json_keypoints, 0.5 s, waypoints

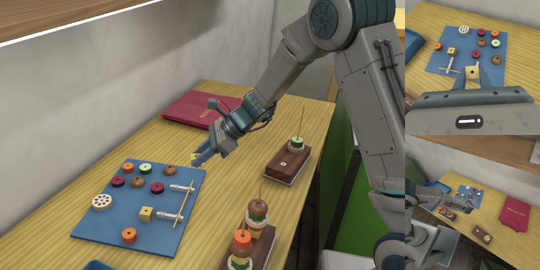R 496 -318 133, 68 21 -70, 28 -96 -1, 28. Base. Camera 312 374 657, 20 -82 -53, -97 -23 0
{"arm": {"points": [414.2, -342.4, 218.0, 488.8, -294.6, 133.6, 502.5, -340.9, 133.2]}, "base": [0.0, 0.0, 0.000]}

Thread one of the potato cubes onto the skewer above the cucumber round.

{"arm": {"points": [310.5, -390.1, 254.5, 393.8, -364.8, 169.7, 396.2, -403.1, 169.3]}}
